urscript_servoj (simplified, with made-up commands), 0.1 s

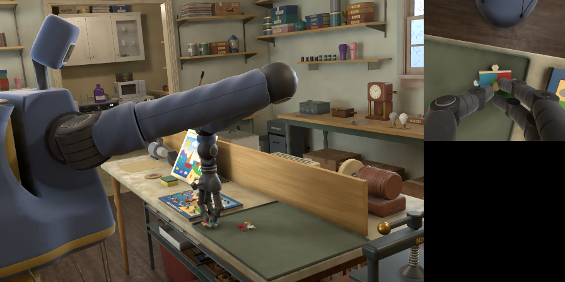R joints 106 34 -117 128 -67 0 95, 580 -122 44, 0 1 -100, 7 100 1, 1, tips 0 -12 177, 15 14 178, -15 8 177. Torso joints 642. Base. Camera -372 -1386 656, 60 78 -20, 78 -62 -8
servoj([1.8521, 0.5852, -2.0411, 2.2256, -1.1736, -0.0045, 1.6594])
rq_move(254)
set_thumb([0.000, -0.012, 0.177])
set_index([0.015, 0.014, 0.178])
set_middle([-0.015, 0.008, 0.177])
set_torso([0.642])
set_base([0.000, 0.000, 0.0000])

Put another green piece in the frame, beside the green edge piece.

servoj([1.8735, 0.5864, -2.0373, 2.2321, -1.1774, 0.0183, 1.6651])
rq_move(255)
set_thumb([0.000, -0.009, 0.175])
set_index([0.015, 0.009, 0.177])
set_middle([-0.015, 0.009, 0.178])
set_torso([0.641])
